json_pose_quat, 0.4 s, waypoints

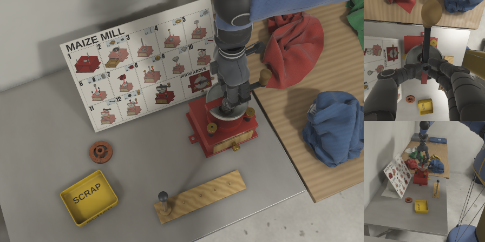R 630 -281 227, -8 -1 -100, -99 12 8, 13, tips 0 -18 175, 15 17 177, -15 19 178. Base. Camera 249 66 1213, 35 -19 -92, -50 -86 -1
{"arm": {"position": [0.630, -0.281, 0.227], "rotation": [0.034, 0.663, -0.748, -0.020], "gripper": 0.013, "thumb": [0.000, -0.018, 0.175], "index": [0.015, 0.017, 0.177], "middle": [-0.015, 0.019, 0.178]}, "base": [0.000, 0.000, 0.000]}

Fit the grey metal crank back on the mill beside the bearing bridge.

{"arm": {"position": [0.631, -0.281, 0.227], "rotation": [0.035, 0.663, -0.748, -0.020], "gripper": 0.015, "thumb": [0.000, -0.020, 0.176], "index": [0.015, 0.019, 0.177], "middle": [-0.015, 0.021, 0.178]}}
